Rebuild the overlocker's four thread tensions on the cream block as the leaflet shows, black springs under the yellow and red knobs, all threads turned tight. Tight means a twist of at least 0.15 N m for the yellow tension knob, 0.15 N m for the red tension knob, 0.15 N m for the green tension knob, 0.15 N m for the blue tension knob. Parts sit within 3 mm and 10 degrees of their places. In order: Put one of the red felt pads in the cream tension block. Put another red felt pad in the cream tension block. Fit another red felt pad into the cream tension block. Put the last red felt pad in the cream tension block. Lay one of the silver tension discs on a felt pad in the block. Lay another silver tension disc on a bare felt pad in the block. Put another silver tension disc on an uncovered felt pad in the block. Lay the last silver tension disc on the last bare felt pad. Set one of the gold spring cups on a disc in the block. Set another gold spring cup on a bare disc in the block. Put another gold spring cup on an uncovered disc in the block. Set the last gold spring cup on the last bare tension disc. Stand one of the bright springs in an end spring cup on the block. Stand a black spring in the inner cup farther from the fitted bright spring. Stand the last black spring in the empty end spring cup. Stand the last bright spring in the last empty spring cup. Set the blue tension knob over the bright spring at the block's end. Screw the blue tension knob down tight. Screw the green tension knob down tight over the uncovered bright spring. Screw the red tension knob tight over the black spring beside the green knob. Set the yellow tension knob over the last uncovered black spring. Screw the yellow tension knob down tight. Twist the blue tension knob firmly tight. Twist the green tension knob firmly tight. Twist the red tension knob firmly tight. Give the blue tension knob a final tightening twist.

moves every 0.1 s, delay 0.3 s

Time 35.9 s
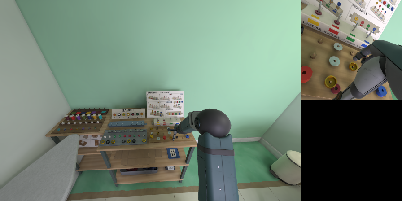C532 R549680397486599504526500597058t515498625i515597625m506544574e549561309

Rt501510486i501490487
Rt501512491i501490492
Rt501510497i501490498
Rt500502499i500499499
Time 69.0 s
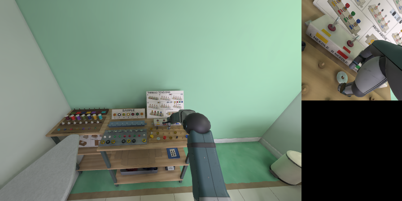C532 R541684423500600500500500600023t515520625i515572626m507543574e545577324

Rt500505500i501493500
Rt500505500i501492500
Rt500502500i501495499
Rt500505499i501491497m500500499
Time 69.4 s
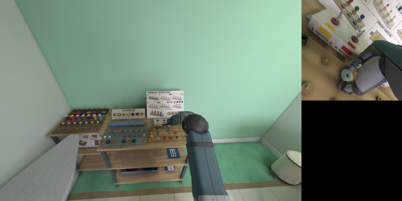C532 R541687423500600501500499600016t515523625i515566626m507543574e545580325

Rt500508498i501489496m500500497
R500500499
R500495499t501510498i502489497m500500497
R500488500m500500497
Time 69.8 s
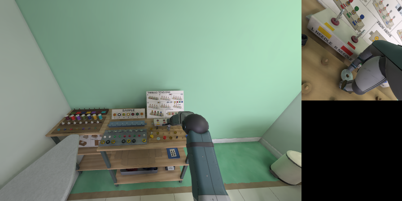C532 R541687423500600501500499600014t515524625i515564626m507544573e545580325

R498478504500499500500m500500497
R496471511
R491469524499498500500i501489497m500500497
R487470535
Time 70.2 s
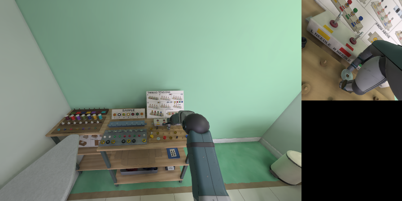C532 R541682424500600500500500600014t515525625i516564626m507544569e545577324

R485476538500498500500m500500497
R486482534501498500500
R490492525501498500500m500501498
R494500516
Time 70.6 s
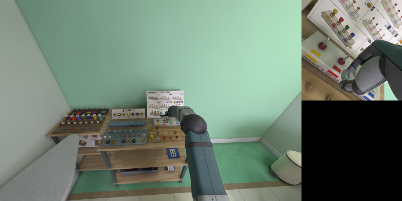C532 R537671435500600499498501600014t516525625i515563626m507544566e544580325

R497502508
hold
hold
R500504500
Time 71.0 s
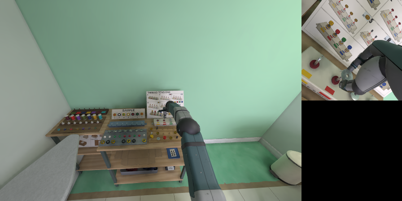C532 R533668444500600500496500600014t516525625i515563626m507545564e542590331

R499508500
R499510500
R500510500
R500513500
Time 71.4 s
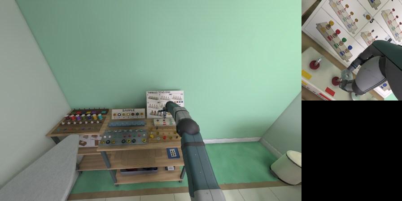C532 R532670445500600500496500600014t516525625i515563626m507545564e542592331

R500517500
R500516500
R500512500
R500506500
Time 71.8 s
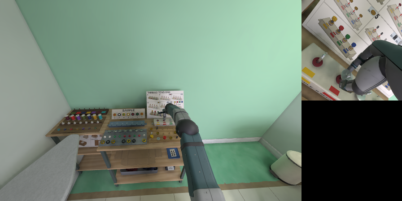C532 R532675445500600500496500600014t515525625i515563626m507545564e542593332

hold
hold
Rt500507498i501492498m500500499
R500499500t500502500i500497500
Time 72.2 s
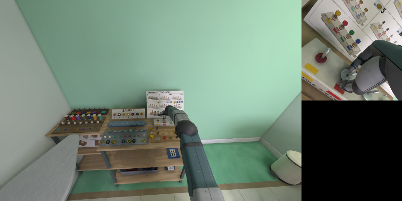C532 R532679445500600500496500600014t515525625i515563626m507545564e542596333

R500498500t500499500i500501500m500500501
R500496500t500497500i500503500m500500501
R500495500t500495500i500505500
R500492500t500488499i500516499m500501503
R500485500t500493499i500513499m499501504
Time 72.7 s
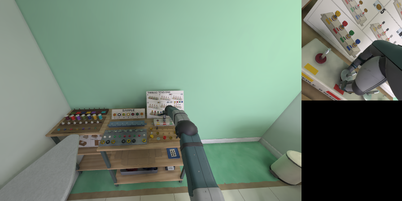C532 R532679445500600500496500600017t515523625i515565626m507545564e542596333

R499478497t500497500i500508500m499500506
R495477486500499500500i500501500m499499505
R491480472500498500500m500499505
R487492461500498500500m500499504
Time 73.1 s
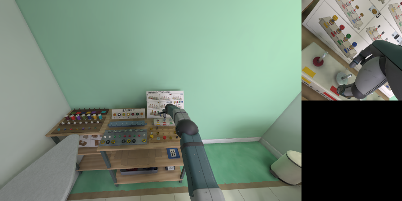C532 R532672444500600500496500600033t515514624i515579625m506545568e542592331

R484505454500497500500
R483513452499496500500
R482515451499496500500
R483516451499496500500
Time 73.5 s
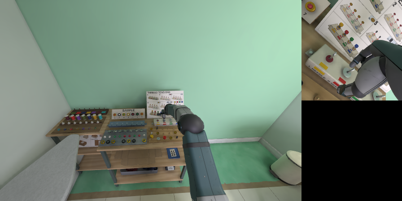C532 R528668431500600501493499600031t515515625i515578626m506544573e540579325

R483515453499496500500
R484514457499497500500
R486512463499497500500
R489510471499497500500
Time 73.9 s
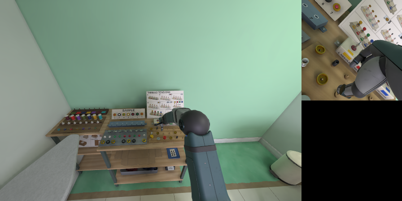C532 R520675407500600501486499599031t515515625i515578626m506544574e537565313

R492507480
R495503490
hold
hold
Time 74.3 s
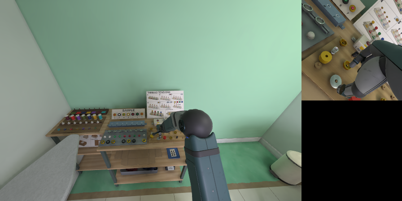C532 R516679395500600500482500598031t515515625i515578626m506544574e535562309

hold
R501510499t500505500i500495500
R501518499
R501519500t500505500i500495500
R500514500t500505500i500494500
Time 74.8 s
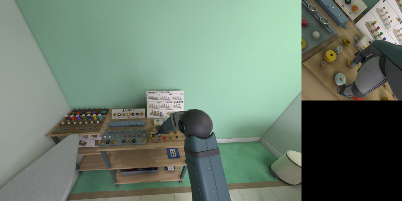C532 R515680393500600500482500598031t515515625i515578626m506544574e535562309

R500507500t500505500
Rt500505500i500494500
Rt500505500i500494500
R500501500500499500500t500505500i500494500
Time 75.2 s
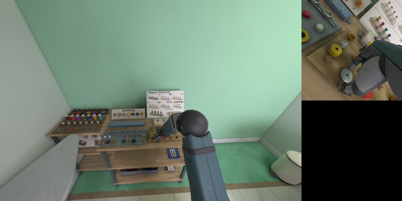C532 R515687393500600500482500598021t515521625i515571626m506544574e534565312

Rt500506500i500493500
Rt500503499i500495499
R501500499t500507498i501492498m500500498
R501496499t501508498i502490497m500500497
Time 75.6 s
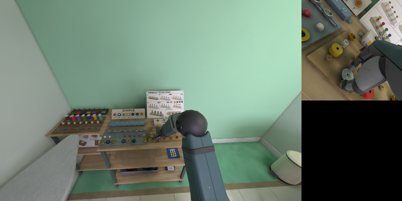C532 R515687393500600500482500598015t515526625i515567626m506544574e534565313

R500489501500500500500t501510497i502490497m500500497
R500480507m500500497
R500474515500501500500t501510498m500500497
R501475530m500500497
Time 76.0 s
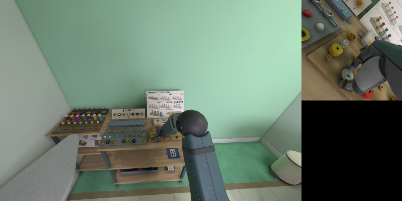C532 R515687393500600500482500598013t515526625i515565626m506544572e534564312

R501479544500501500500
R501485550500502500500m500500497
R502487552
R502488552500502500500
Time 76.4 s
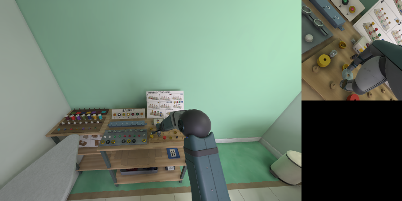C532 R515676403500600500483500598013t515526625i516565626m506544568e535565312

R502490551i500491498m500500497
R502491547501501500500
R501493541
R501496530
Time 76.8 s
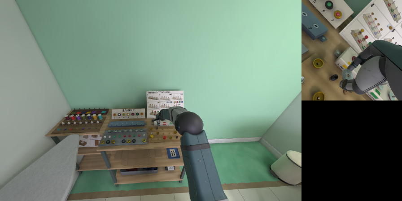C532 R516670426500600499485501599013t515526625i516565626m506544566e535577323

R501500520501501500500
R501500510
hold
R500499501501500500500
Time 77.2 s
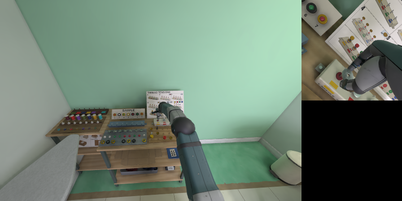C532 R516668441500600499486501599013t515527625i515566626m506544563e535591330

hold
R500500500
R500501499
R500504500
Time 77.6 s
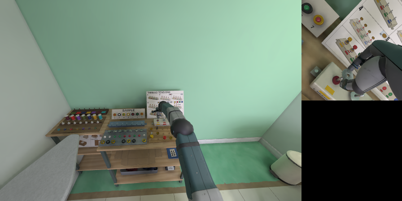C532 R516668443500600500487500599013t515527625i515566626m506544563e535592331

R500508501
R500510501
R500510500
R500513500
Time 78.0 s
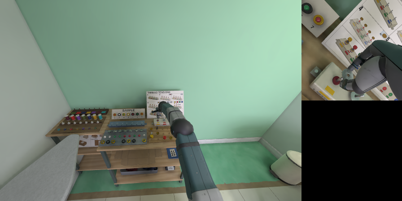C532 R516669443500600500487500599013t515527625i515566626m506544563e535592331

R500517500
R500516500
R500512500
R500506500
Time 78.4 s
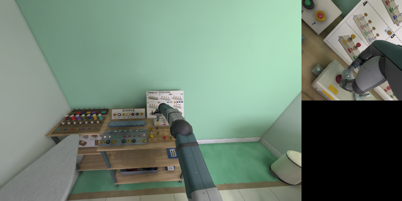C532 R516675443500600500487500599013t515527625i515565626m506544563e535595332

hold
hold
Rt500507498i501493498m500501500
R500499500t500502500i500497500
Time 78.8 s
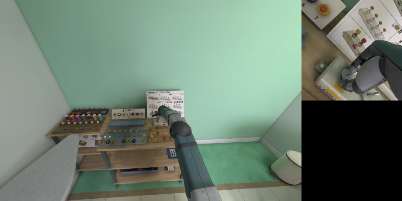C532 R516679443500600500487500599013t515527625i515565626m506544563e535597333

R500497500t500499500i500501500m500499500
R500496500t500497500i500503500m500499500
R501495500t500495500i500505500
R500494499t500490499i500511499m500500505
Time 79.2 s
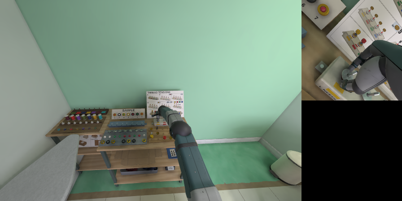C532 R516679443500600500487500599015t515525625i515566626m506544563e535597333

R498491497t500493500i500508500m500500506
R495489493500499500500t500497500m500500506
R488494483500498500500m500500506
R482501475500497500500m500500505
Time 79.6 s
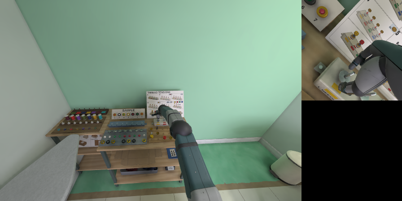C532 R516677443500600500487500599025t515518624i515574626m506543566e535595332

R479506470500496500500
R478509469500496500500
R479509471500496500500m500500501
R482508475499496500500
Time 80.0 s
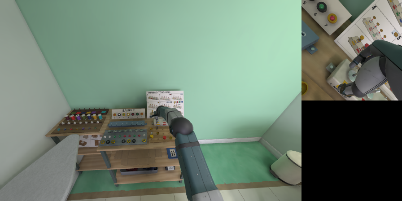C532 R510675435500600500483500599028t515517625i515577626m506543573e533587328

R485506481499497500500
R490504487
R494502493500499500500
hold
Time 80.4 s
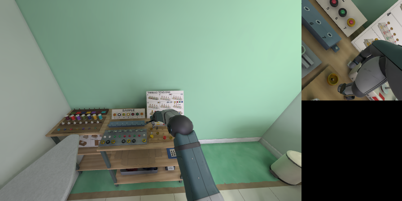C532 R502679423500600500477500597028t515517625i515577626m506543574e529579323

hold
R500500500
R500502500t500506500i500493500
R500509500
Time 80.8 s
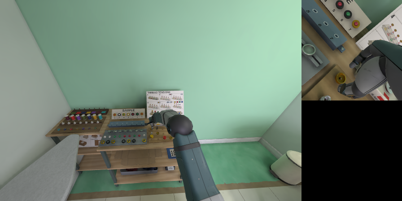C532 R500680420500600501476499597028t515517625i515577626m506543574e528578322

R500516500499500500500i500492500
R500516500t500505500i500492500
R500513500t500505500i500492500
R500507500t500505500i500492500
Rt500505500i501492500
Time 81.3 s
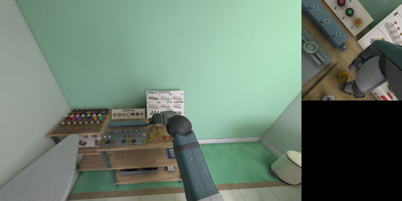C532 R500684420500600499476501597018t515523625i515569626m506543574e528581324

Rt501503499i501495498
Rt501507498i502491497m500500498
Rt501509497i502489496m500500497
Rm500500497
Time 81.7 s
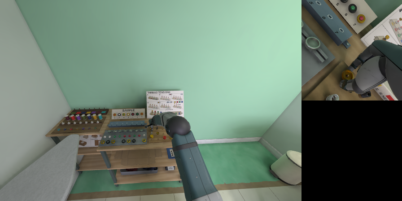C532 R500687420500600500476500597012t515526625i515563627m506543574e528582324

R500499499m500500497
R500496499m500500497
R501491500m500500497
R503484504
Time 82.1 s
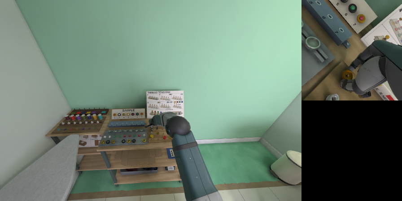C532 R500687420500600500476500597011t515527624i516563626m506544572e528582324

R507478510500501500500m500500497
R513477518500503500500
R518478526500504500500
R522480530500504500500i501491497m500500497
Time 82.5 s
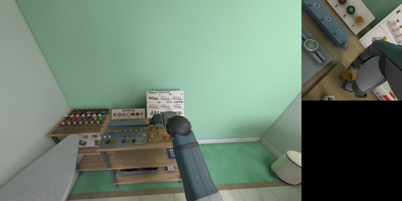C532 R500683421500600500476500597011t515527624i516562626m507544568e528580323

R523482531501504500500
R521485528501504500500
R518488524500504500500m500501498
R514493518
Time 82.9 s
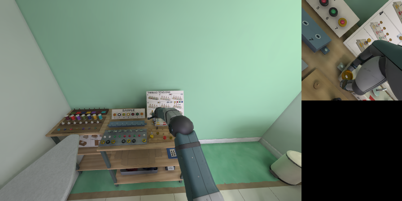C532 R507673431500600499481501598011t515526624i516562626m507544566e531583326

R510498512501501500500
R505499506501501500500
hold
hold
